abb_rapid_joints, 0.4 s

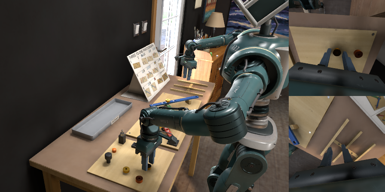R joints 76 80 -87 109 -97 80 -20, 389 -400 99, 0 0 -100, 76 -65 0, 30. L joints 62 83 -89 115 75 -67 24, 337 393 24, 0 0 -100, 18 98 0, 36. Torso joints 493. Base. Camera 102 1058 642, 33 -84 -43, -92 -39 4
T_ROB_R: MoveAbsJ [75.6,79.5,-87.5,109.2,-96.6,79.9,-19.6], vmax, fine, tool0;
T_ROB_R: g_MoveTo 30.1;
T_ROB_L: MoveAbsJ [61.6,83.0,-88.7,114.8,74.9,-67.5,24.2], vmax, fine, tool0;
T_ROB_L: g_MoveTo 36.2;
Set_torso [492.5];
Set_base [0.0,0.0,0.0];

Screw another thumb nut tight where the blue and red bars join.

T_ROB_L: MoveAbsJ [60.8,82.5,-89.0,114.1,74.4,-66.5,24.3], vmax, fine, tool0;
T_ROB_L: g_MoveTo 0.3;
Set_base [-0.1,0.0,0.0];
